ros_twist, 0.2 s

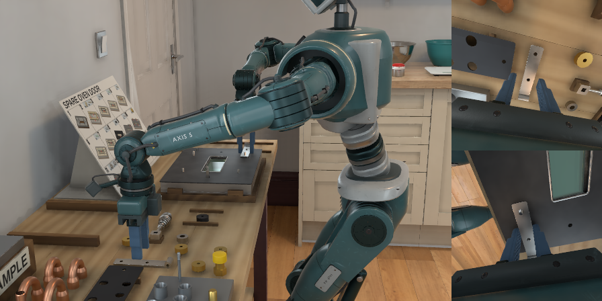R 315 -70 62, 1 0 -100, 98 20 1, 23. L 321 597 40, 1 0 -100, 21 -98 1, 38. Base. Camera -225 1559 558, 33 -90 -28, -94 -34 -2

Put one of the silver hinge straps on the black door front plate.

right_twist: {linear: {x: 0.000, y: 0.000, z: 0.007}, angular: {x: 0.00, y: 0.00, z: 0.00}}
right_gripper: {position: 0.014}
left_twist: {linear: {x: 0.000, y: 0.000, z: 0.000}, angular: {x: 0.00, y: 0.00, z: 0.00}}
left_gripper: {position: 0.038}
cmd_vel: {linear: {x: 0.000, y: 0.000}, angular: {z: 0.00}}
